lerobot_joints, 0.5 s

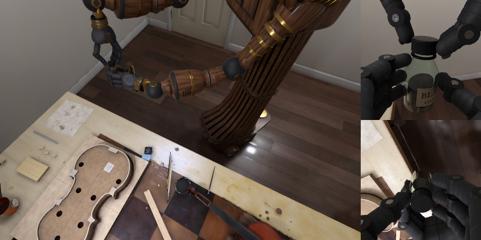R joints 57 -15 47 1 -98 167, 731 -33 256, 9 19 -98, -89 -42 -16, 28, tips 0 -24 145, 23 22 147, 0 22 147, -23 22 147. L joints 23 -7 65 77 -47 -8, 728 -10 204, 64 -77 -10, -77 -62 -18, 35, tips 0 27 144, 23 -20 146, 0 -25 147, -23 -26 146. Torso joints 933. Camera 632 700 847, -15 -50 -85, -96 30 0
{"right_j1.pos": 57.4, "right_j2.pos": -15.1, "right_j3.pos": 47.4, "right_j4.pos": 1.4, "right_j5.pos": -98.2, "right_j6.pos": 166.8, "right_grip.pos": 22, "right_thumb_x.pos": 0.0, "right_thumb_y.pos": -24.0, "right_thumb_z.pos": 145.1, "right_index_x.pos": 23.0, "right_index_y.pos": 21.7, "right_index_z.pos": 146.8, "right_middle_x.pos": 0.0, "right_middle_y.pos": 21.7, "right_middle_z.pos": 146.8, "right_ring_x.pos": -23.0, "right_ring_y.pos": 21.7, "right_ring_z.pos": 146.8, "left_j1.pos": 23.2, "left_j2.pos": -7.4, "left_j3.pos": 64.8, "left_j4.pos": 77.3, "left_j5.pos": -47.2, "left_j6.pos": -7.7, "left_grip.pos": 28, "left_thumb_x.pos": 0.0, "left_thumb_y.pos": 27.1, "left_thumb_z.pos": 144.2, "left_index_x.pos": 23.0, "left_index_y.pos": -20.3, "left_index_z.pos": 146.5, "left_middle_x.pos": 0.0, "left_middle_y.pos": -25.5, "left_middle_z.pos": 146.8, "left_ring_x.pos": -23.0, "left_ring_y.pos": -25.9, "left_ring_z.pos": 146.4, "t1.pos": 932.8}

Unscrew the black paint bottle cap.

{"right_j1.pos": 57.5, "right_j2.pos": -14.9, "right_j3.pos": 47.2, "right_j4.pos": 1.5, "right_j5.pos": -98.2, "right_j6.pos": 166.8, "right_grip.pos": 16, "right_thumb_x.pos": 0.0, "right_thumb_y.pos": -19.4, "right_thumb_z.pos": 145.2, "right_index_x.pos": 23.0, "right_index_y.pos": 11.1, "right_index_z.pos": 146.8, "right_middle_x.pos": 0.0, "right_middle_y.pos": 18.5, "right_middle_z.pos": 147.0, "right_ring_x.pos": -23.0, "right_ring_y.pos": 14.1, "right_ring_z.pos": 146.8, "left_j1.pos": 23.3, "left_j2.pos": -7.5, "left_j3.pos": 64.7, "left_j4.pos": 77.2, "left_j5.pos": -47.3, "left_j6.pos": -7.6, "left_grip.pos": 16, "left_thumb_x.pos": 0.0, "left_thumb_y.pos": -0.9, "left_thumb_z.pos": 133.2, "left_index_x.pos": 23.0, "left_index_y.pos": -1.3, "left_index_z.pos": 138.5, "left_middle_x.pos": 0.0, "left_middle_y.pos": -5.5, "left_middle_z.pos": 139.8, "left_ring_x.pos": -23.0, "left_ring_y.pos": -8.9, "left_ring_z.pos": 140.4, "t1.pos": 932.8}
